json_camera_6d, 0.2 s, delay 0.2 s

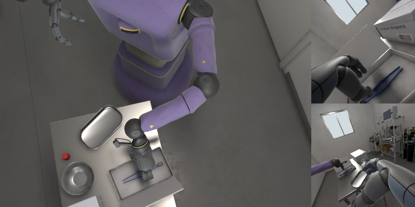R -289 -258 1120, 74 49 45, -46 87 -18, 83, tips 17 -11 104, 26 92 107, 7 92 107. L -42 249 1200, 5 43 90, -38 -83 41, 35, tips 17 -15 106, 26 -66 106, 7 -66 106. Camera 1302, 1 -28 -96
{"right": {"position": [-0.289, -0.258, 1.120], "rotation": [0.480, 0.073, -0.874, -0.464, 0.867, -0.182], "gripper": 0.083, "thumb": [0.017, -0.011, 0.104], "index": [0.026, 0.092, 0.107], "middle": [0.007, 0.092, 0.107]}, "left": {"position": [-0.042, 0.249, 1.200], "rotation": [-0.925, 0.361, -0.118, -0.376, -0.830, 0.412], "gripper": 0.035, "thumb": [0.017, -0.015, 0.106], "index": [0.026, -0.066, 0.106], "middle": [0.007, -0.066, 0.106]}}

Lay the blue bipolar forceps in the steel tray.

{"right": {"position": [-0.289, -0.258, 1.120], "rotation": [0.480, 0.072, -0.874, -0.464, 0.867, -0.183], "gripper": 0.083, "thumb": [0.017, -0.011, 0.104], "index": [0.026, 0.092, 0.107], "middle": [0.007, 0.092, 0.107]}, "left": {"position": [-0.030, 0.260, 1.248], "rotation": [-0.904, 0.409, -0.126, -0.428, -0.863, 0.268], "gripper": 0.035, "thumb": [0.017, -0.015, 0.106], "index": [0.026, -0.065, 0.106], "middle": [0.007, -0.065, 0.106]}}
